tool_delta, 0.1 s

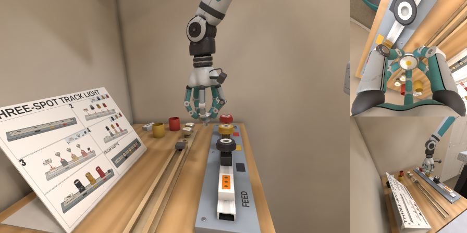R 84 155 609, -1 100 0, -85 -1 53, 42, tips 0 -29 145, 28 -8 146, 17 23 146, -17 24 146, -28 -8 146. Base. Camera 318, -2 25 97, 100 8 0

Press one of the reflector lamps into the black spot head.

R525459495501500500486t500536475i452515457m471459457r529460458l547515458
